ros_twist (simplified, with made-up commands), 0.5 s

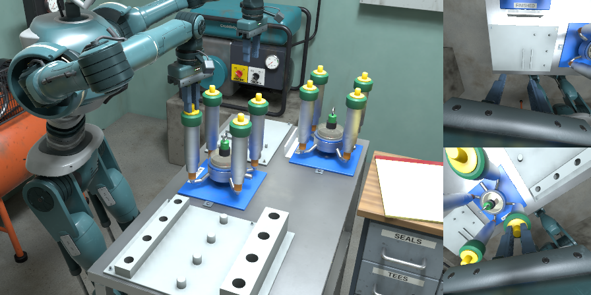R 376 -104 256, 1 1 -100, -55 -84 -1, 14. L 479 271 272, 1 -1 -100, -40 -92 0, 42. Base. Camera 650 -1209 783, -15 86 -49, 98 18 2

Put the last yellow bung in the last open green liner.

right_twist: {linear: {x: 0.000, y: -0.001, z: 0.004}, angular: {x: -0.01, y: 0.00, z: 0.00}}
right_gripper: {position: 0.034}
left_twist: {linear: {x: 0.000, y: 0.000, z: 0.000}, angular: {x: 0.00, y: 0.00, z: 0.00}}
left_gripper: {position: 0.042}
cmd_vel: {linear: {x: 0.000, y: 0.000}, angular: {z: 0.000}}
